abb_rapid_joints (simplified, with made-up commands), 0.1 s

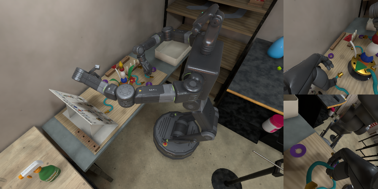R joints 73 29 -83 93 100 -94 -109, 387 -93 943, 21 3 -98, -97 14 -20, 6, tips 15 36 124, 22 58 125, 5 57 125, -10 41 57, -22 40 52. L joints 92 31 -89 41 121 -79 -33, 600 234 1079, -34 -12 -93, -66 74 14, 32, tips 15 -23 124, 23 -70 125, 6 -71 125, -10 -40 66, -21 -39 60. Torso joints 370. Base. Camera 37 752 1876, 26 -54 -80, -92 -38 -4
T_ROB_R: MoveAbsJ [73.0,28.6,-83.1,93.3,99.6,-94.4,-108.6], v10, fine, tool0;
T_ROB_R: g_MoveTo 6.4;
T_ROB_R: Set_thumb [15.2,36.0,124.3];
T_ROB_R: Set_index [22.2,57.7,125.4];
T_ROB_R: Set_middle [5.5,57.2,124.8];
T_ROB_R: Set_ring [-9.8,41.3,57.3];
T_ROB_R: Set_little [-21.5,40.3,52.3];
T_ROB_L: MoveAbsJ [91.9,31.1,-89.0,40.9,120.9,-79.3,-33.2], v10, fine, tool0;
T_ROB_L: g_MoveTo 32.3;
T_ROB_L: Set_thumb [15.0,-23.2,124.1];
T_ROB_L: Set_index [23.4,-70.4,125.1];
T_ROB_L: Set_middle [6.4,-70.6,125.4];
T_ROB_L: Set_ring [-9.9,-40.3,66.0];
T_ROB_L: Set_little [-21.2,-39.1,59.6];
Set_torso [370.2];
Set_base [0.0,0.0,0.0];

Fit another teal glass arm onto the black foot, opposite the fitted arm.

T_ROB_R: MoveAbsJ [75.2,34.2,-79.3,107.5,89.8,-84.2,-97.9], v600, fine, tool0;
T_ROB_R: g_MoveTo 0.0;
T_ROB_R: Set_thumb [18.7,65.2,110.9];
T_ROB_R: Set_index [20.7,43.2,119.4];
T_ROB_R: Set_middle [5.3,43.7,118.2];
T_ROB_R: Set_ring [-9.9,42.2,56.5];
T_ROB_R: Set_little [-21.2,40.3,52.3];
T_ROB_L: MoveAbsJ [91.9,31.0,-89.0,40.7,120.9,-79.3,-33.2], v10, fine, tool0;
T_ROB_L: g_MoveTo 32.4;
T_ROB_L: Set_thumb [15.1,-23.3,124.2];
T_ROB_L: Set_index [23.4,-70.5,125.0];
T_ROB_L: Set_middle [6.5,-70.5,125.5];
T_ROB_L: Set_ring [-10.0,-40.4,66.0];
T_ROB_L: Set_little [-20.9,-39.0,59.7];
Set_base [-0.1,0.0,0.0];
